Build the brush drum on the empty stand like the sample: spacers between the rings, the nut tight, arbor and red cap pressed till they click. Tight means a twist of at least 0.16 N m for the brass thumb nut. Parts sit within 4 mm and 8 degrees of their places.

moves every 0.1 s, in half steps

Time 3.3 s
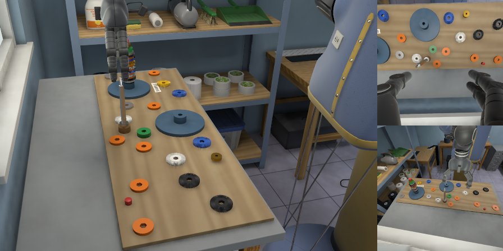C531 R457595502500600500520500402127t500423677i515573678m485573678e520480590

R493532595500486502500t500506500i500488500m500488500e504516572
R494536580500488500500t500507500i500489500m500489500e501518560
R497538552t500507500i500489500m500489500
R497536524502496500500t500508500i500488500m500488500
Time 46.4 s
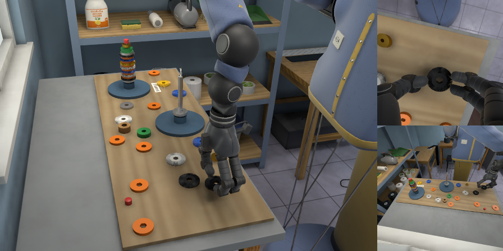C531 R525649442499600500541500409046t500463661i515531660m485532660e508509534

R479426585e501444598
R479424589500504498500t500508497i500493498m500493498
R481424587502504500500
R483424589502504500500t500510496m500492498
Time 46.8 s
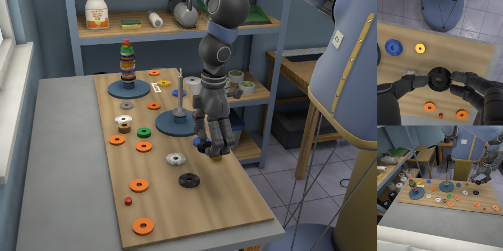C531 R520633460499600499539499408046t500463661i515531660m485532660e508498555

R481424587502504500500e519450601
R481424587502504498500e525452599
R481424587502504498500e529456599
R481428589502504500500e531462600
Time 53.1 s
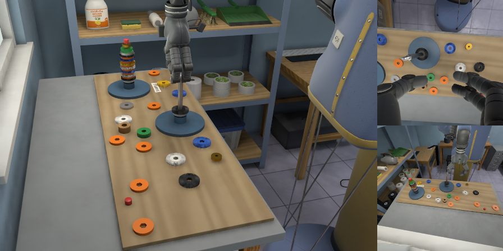C531 R496608505500600501527501404051t500463661i515536663m485536663e521483605

R482540391498504500500e454532398
R482542393
R482542393498504502500
R484544393e466538398
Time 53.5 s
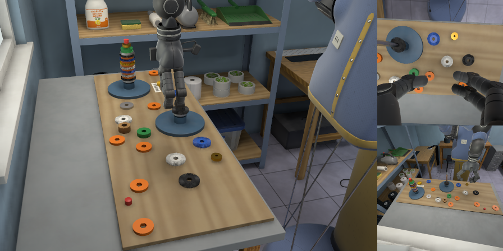C531 R492617483501600501525500403051t500463661i515536663m485536663e512489583

R484544393500502502500e472538395
R484542395500504502500e476542397
R482542393e481546399
R482544393498502502500e485546399
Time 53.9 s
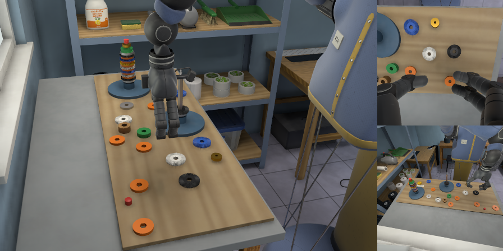C531 R489627461500600501523501403051t500463661i515536663m485536663e508497560

R482544393498502500500e489548398
R482542395498504502500e495548398
R482544395498504502500e498552396
R482544393e504554396
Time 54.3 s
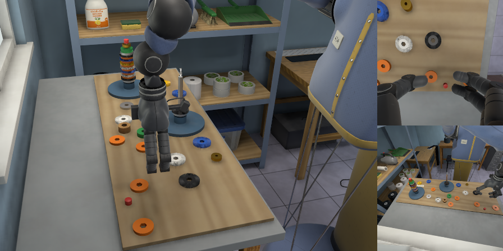C531 R486636439501600501521501402051t500463661i515536663m485536663e508506538

R482544393498502502500e510556393
R482544395498504502500e514560393
R483552407e515564403
R486558423
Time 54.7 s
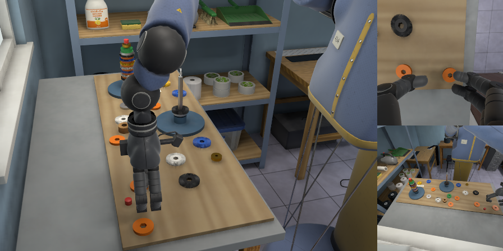C531 R482646417501600501519500402051t500463661i515536663m485536663e511518516

R492558454498502502500
R497548482
R498530500
R500512504
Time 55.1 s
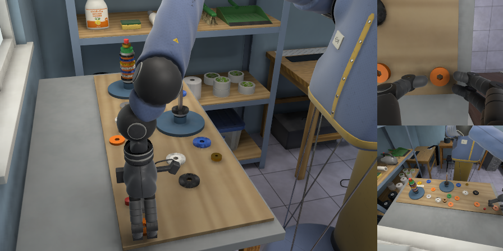C531 R481657411501600500518500402051t500463661i515536663m485536663e512527509

R500500504
hold
hold
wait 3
R502496502
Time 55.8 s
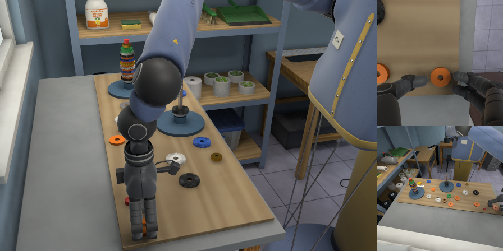C531 R481657411500600500518500402051t500463661i515536663m485536663e512527510

hold
R502498502
R502498502
hold
R502500500t500505497i500496497m500496497
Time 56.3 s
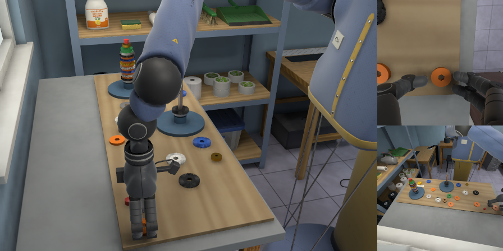C531 R481657411500600500518500402050t500463661i515536663m485536663e511527510

R504510500t500506497i500495497m500495497
R504520498
R504518498t500501499i500495499m500495499
R502512500i500495500m500495500
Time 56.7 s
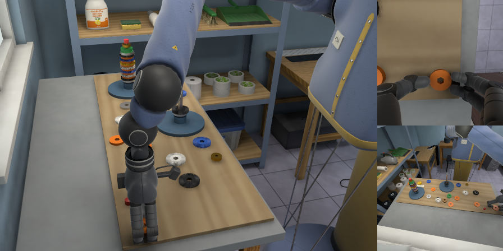C531 R482660411500600500518500402040t500468658i515530660m485530660e511529509

Rt500503500i500495500m500495500
Rt500501500i500499500m500500501
Rt500505499i500498499m500498499
R502500500t500504499
R502498500t500504499
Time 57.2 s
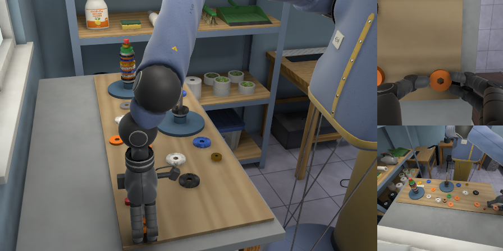C531 R481661411500600500518500402038t500468658i515529660m485529660e511530509

R502492500m500497499
R502482502
R504468508t500504499i500497499e504476504
R507454520e501464518
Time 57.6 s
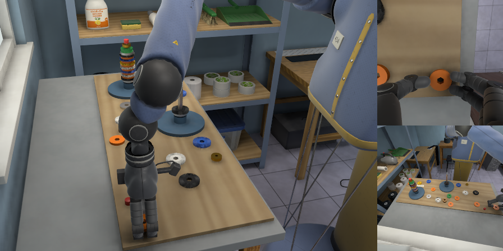C531 R482657412500600500518500402038t500469659i515529660m485529660e511527510

R511446549500498500500t500505498i500496498m500496498
R516448581
R517448601500498500500t500506498i500495498m500495498
R520448603500496500500e485448599
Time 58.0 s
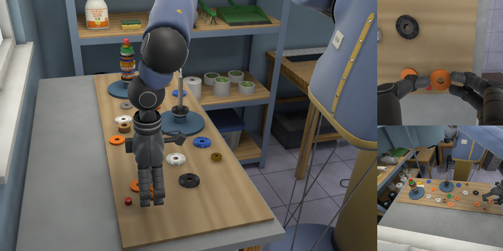C531 R484646429499600499520500402038t500469659i515529660m485529660e508517526

R519448601t500507497i500494498m500494498e491448597
R521448599502498498500e493454597
R519448601502498498500t500509497i500493498m500493498e497456598
R519450601502496498500e501458596
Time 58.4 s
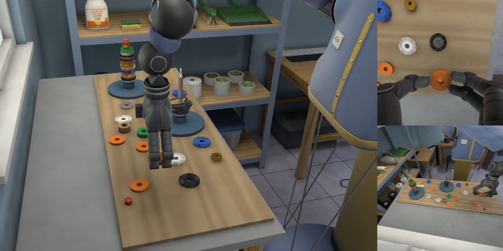C531 R487636449499600499521500402038t500469659i515529660m485529660e506505547

R519450601e505460598
R519448601502496498500t500510496i500492497m500492497e509462598
R519450601e515462597
R519448601502498500500e519462597
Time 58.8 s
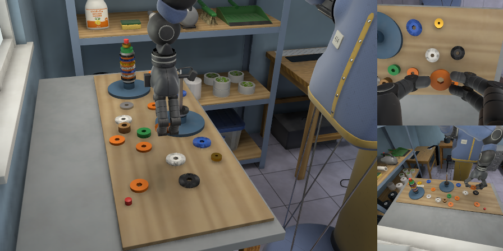C531 R491626471500600499524499403038t500469659i515529660m485530660e508496569

R519450599502498500500e523466597
R519450599502496498500e527468597
R519450599e531470596
R519448601502498498500e535470598
